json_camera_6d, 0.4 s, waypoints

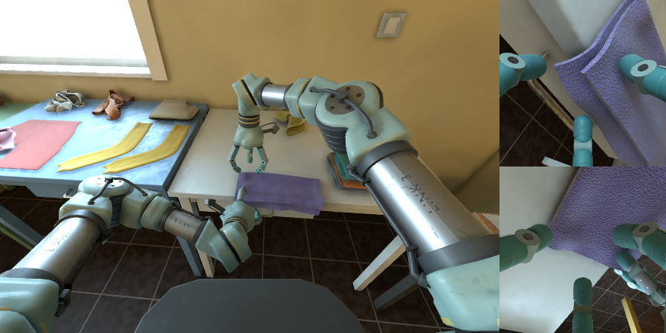R -3 -2 660, -1 80 60, -10 59 -80, 55, tips 0 -36 146, 31 18 147, -31 18 146. L -21 120 645, 9 -19 98, 5 -98 -20, 66, tips 0 41 147, 35 -21 146, -35 -20 146. Base. Head 0 41. Camera 1304, 0 -75 -66
{"right": {"position": [-0.003, -0.002, 0.660], "rotation": [0.995, 0.065, -0.072, -0.097, 0.592, -0.800], "gripper": 0.055, "thumb": [0.000, -0.036, 0.146], "index": [0.031, 0.018, 0.147], "middle": [-0.031, 0.018, 0.146]}, "left": {"position": [-0.021, 0.120, 0.645], "rotation": [-0.995, -0.065, 0.074, 0.049, -0.979, -0.199], "gripper": 0.066, "thumb": [0.000, 0.041, 0.147], "index": [0.035, -0.021, 0.146], "middle": [-0.035, -0.020, 0.146]}, "base": [0.000, 0.000, 0.000], "head": [-0.001, 0.719]}

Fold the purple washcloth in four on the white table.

{"right": {"position": [-0.003, -0.002, 0.660], "rotation": [0.995, 0.065, -0.072, -0.097, 0.592, -0.800], "gripper": 0.055, "thumb": [0.000, -0.036, 0.146], "index": [0.031, 0.018, 0.147], "middle": [-0.031, 0.018, 0.146]}, "left": {"position": [-0.020, 0.112, 0.655], "rotation": [-0.995, -0.064, 0.075, 0.048, -0.979, -0.198], "gripper": 0.066, "thumb": [0.000, 0.041, 0.147], "index": [0.036, -0.021, 0.146], "middle": [-0.036, -0.020, 0.146]}, "base": [0.000, 0.000, 0.000], "head": [-0.001, 0.721]}
